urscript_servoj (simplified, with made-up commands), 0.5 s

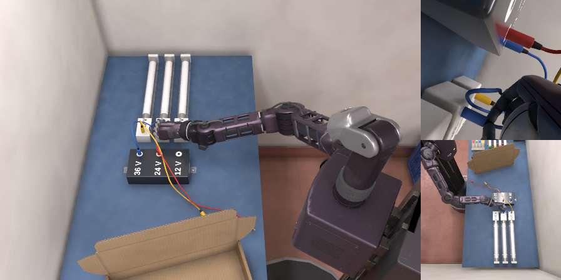R joints 49 34 -67 74 -21 -26 10, 687 -176 73, 82 -45 -36, 50 87 4, 0, tips 14 31 90, 16 45 91, 6 38 54, -8 35 48, -18 34 44. Torso joints 653. Base. Camera 74 487 1211, 31 -50 -81, -86 -51 -1
servoj([0.8476, 0.5913, -1.1718, 1.2878, -0.3587, -0.4557, 0.1778])
rq_move(255)
set_thumb([0.014, 0.031, 0.090])
set_index([0.016, 0.045, 0.091])
set_middle([0.006, 0.038, 0.054])
set_ring([-0.008, 0.035, 0.048])
set_little([-0.018, 0.034, 0.044])
set_torso([0.653])
set_base([0.000, 0.000, 0.0000])

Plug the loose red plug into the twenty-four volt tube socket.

servoj([0.9113, 0.6819, -1.2493, 1.5016, -0.1518, -0.5890, 0.0967])
rq_move(221)
set_thumb([0.015, 0.022, 0.091])
set_index([0.015, 0.056, 0.092])
set_middle([0.005, 0.037, 0.062])
set_ring([-0.008, 0.034, 0.054])
set_little([-0.018, 0.033, 0.047])
